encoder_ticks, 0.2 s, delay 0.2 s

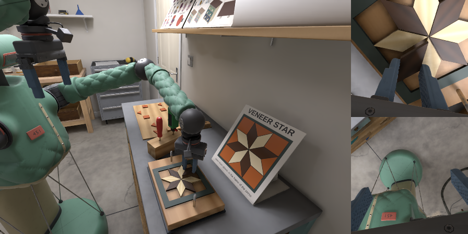R joints 137 55 -86 126 -43 105 -101, 429 -206 410, 0 0 -100, 0 -100 0, 110. L joints 107 8 -107 79 110 -79 -47, 829 -161 71, 0 0 -100, -92 40 0, 28. Torso joints 524. Camera 783 -667 553, -2 89 -45, 100 2 0
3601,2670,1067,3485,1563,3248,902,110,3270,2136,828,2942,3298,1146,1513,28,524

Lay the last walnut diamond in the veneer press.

3601,2670,1067,3485,1563,3248,902,110,3267,2136,827,2944,3294,1149,1515,1,524
